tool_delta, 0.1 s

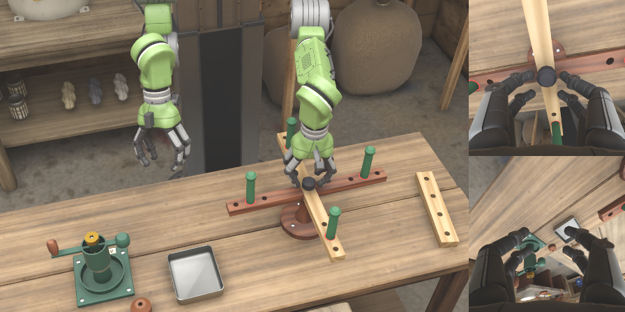R -166 1002 949, 3 94 -34, 92 -16 -35, 55, tips 19 -35 146, 18 36 147, -18 35 146, -18 -35 147. L 173 1053 942, 0 100 0, -100 0 -7, 39, tips 18 27 147, 18 -28 147, -18 -27 147, -18 27 147. Base. Camera 2003, 0 72 69, 100 0 0

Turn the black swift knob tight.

R500500500500500500499t500500500i500500500m500501500r500499500 L502509500500500441499t500501500i500500500m500500500r500500500 B500500500
